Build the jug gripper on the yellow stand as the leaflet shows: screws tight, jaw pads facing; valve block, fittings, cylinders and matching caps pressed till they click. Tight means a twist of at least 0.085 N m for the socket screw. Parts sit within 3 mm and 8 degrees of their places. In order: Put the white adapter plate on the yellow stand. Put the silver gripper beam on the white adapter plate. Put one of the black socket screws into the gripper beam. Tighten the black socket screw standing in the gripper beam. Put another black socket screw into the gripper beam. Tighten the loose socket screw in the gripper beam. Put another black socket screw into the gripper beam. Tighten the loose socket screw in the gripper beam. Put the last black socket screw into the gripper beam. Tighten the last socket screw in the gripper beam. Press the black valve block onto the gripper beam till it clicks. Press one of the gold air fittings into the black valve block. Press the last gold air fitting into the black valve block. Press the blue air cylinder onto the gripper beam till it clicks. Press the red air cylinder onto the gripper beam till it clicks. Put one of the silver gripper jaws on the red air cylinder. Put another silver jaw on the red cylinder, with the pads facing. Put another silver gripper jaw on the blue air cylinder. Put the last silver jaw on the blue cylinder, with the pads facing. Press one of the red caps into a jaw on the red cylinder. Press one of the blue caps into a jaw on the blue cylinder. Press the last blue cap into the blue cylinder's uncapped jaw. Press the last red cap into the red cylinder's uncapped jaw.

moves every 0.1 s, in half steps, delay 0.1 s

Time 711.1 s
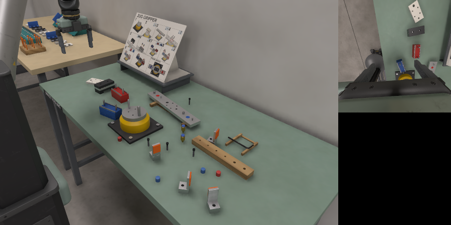C533 R406589516500600500575500566110e406510428

hold
B500500497
B501500488
B503500476
B504500464
B505500454
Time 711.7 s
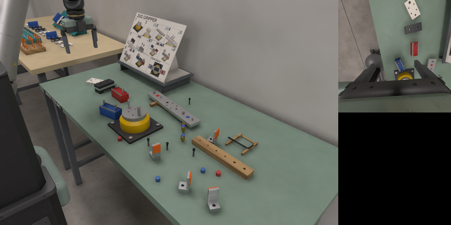C533 R415589516500600500580500561110e409510428

B505500445
B506501437
B507502430
B508501427
B508501425
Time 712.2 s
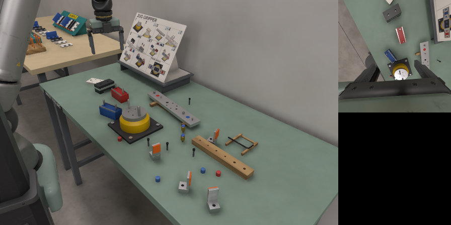C533 R446589510500600500592500539110e419510426

B508503424
B507504425
B507503428
B506503434
B505503441
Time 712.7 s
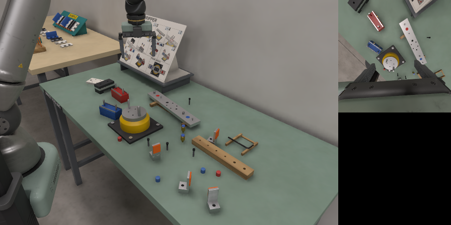C533 R478589493500600500599500512110e428510420

B504502450
B503503459
B503502470
B502501482
hold
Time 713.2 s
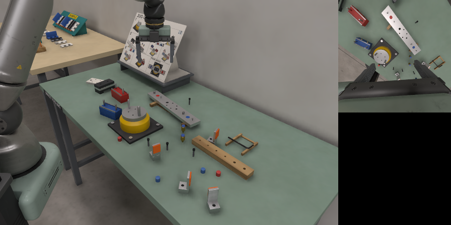C533 R491589482500600500600500498110e432510416

hold
hold
hold
hold
hold
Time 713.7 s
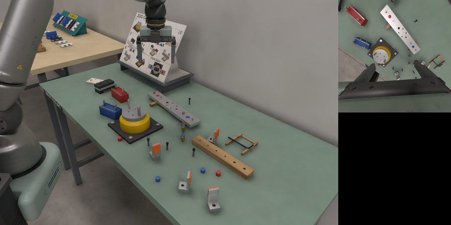C533 R491589481500600500600500498110e432510416

R479508523500492502500
R456520546503484504500
R439532567503476504500
R431540574503472506462
R426544581503472506500
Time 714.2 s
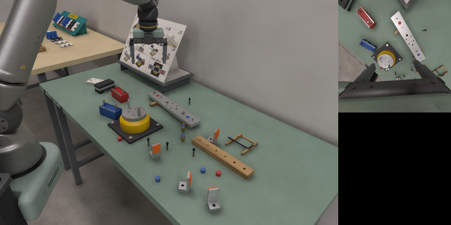C533 R479595495497600501599503515099e433512421

R426544581503472506500
R426544581505472505500
R426546581505472505500
R426546579505472505500
R426546581506472503500
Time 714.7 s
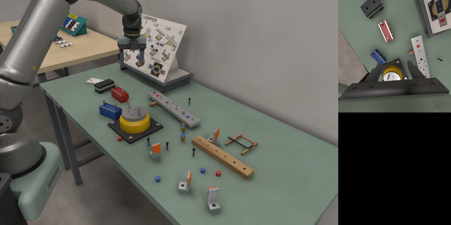C533 R458608517491600503591507541072e435519435

R428548581506472503500
R426548579507472505500
R426548579507472505500e506550558
R428548579506472503500
R428550579506472503500
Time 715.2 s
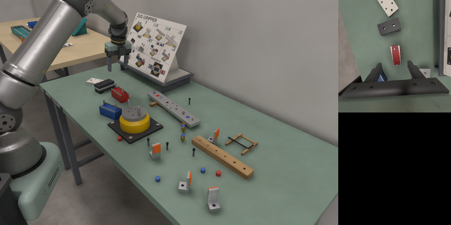C533 R438621539486599505576508564072e435532451

R426550579509472505500
R428550579509472505500
R430550578508474503500
R428552579508474503500
R428554579508474503500
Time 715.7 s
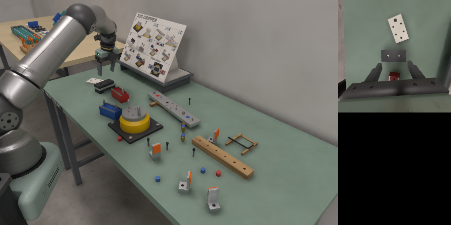C533 R418635560480598507556505582072e429551470

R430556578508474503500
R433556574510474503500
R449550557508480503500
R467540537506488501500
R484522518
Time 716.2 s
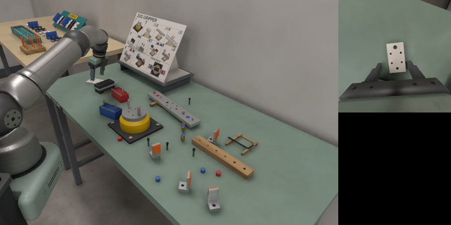C533 R402649577476597509538501592072e416574483

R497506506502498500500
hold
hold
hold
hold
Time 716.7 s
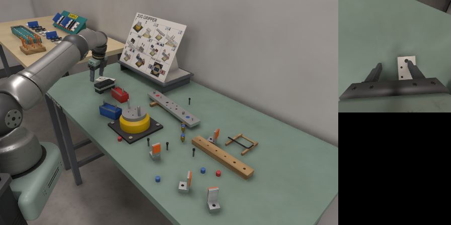C533 R402650578476597510538500593072e415575483

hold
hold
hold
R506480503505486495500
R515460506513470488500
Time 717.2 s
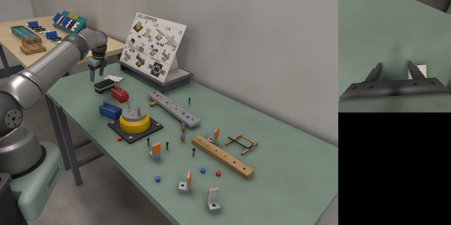C533 R402648578477597510534498594072e415574483

R523450509520454481500
R528450512523442475538
R532456514522436469500
R532466514520432467500
R532480516519430465500
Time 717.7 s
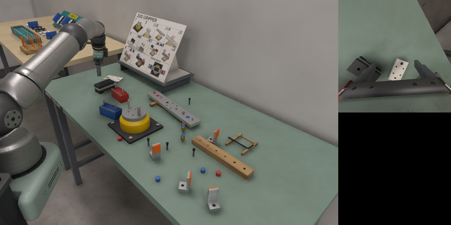C533 R409637581491598520484479596110e417565480

R534492515517430461500
R534508513515432460500e515490494
R532522514511434460500
R532542514509440460500
R526556513505448463500
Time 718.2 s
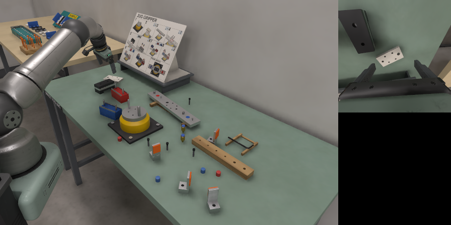C533 R419640586511593535419488557110e420562478

R519556507502462473500
R511544505502476484500
R506524501
hold
R500500500500500500500
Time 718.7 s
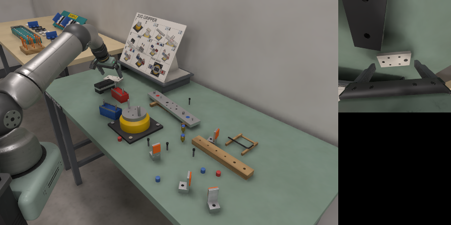C533 R422649587516591538408500539110e420565479

hold
hold
R503516508
R506530513502500500500
R504530514
R503518508
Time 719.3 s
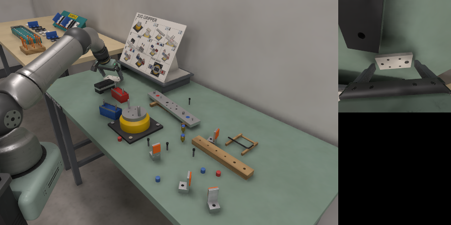C533 R423654589516591539408500539110e419570481

R503510504
hold
hold
R500500500500500500460
R500500500500500500460
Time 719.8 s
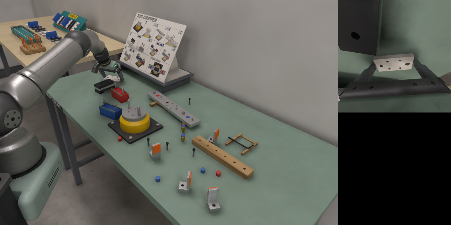C533 R423655589517591539408500539099e419572481

R500500500500500500490
R500500500500500500490
R500500500500500500490
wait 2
R503468494499506504500
R506436483499514508500
R515424462500530516500
R520432443497544525500
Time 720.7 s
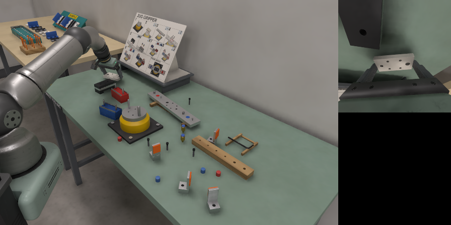C533 R424647587515591538411496546099e422562478

R527440430496554529500
R526450426494560531500
R526460424492562529500
R528464422490564530500
R528466422490566528500
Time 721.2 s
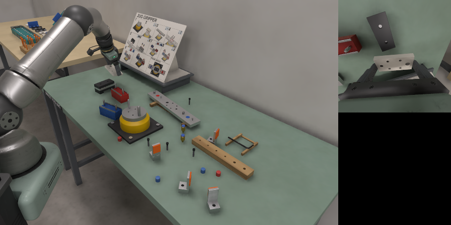C533 R431633567508596527451480585099e430544465

R530470421489566526500e524456452
R530474421489566524500
R529476419487568524500
R527478420485568522500
R529480419482568519500
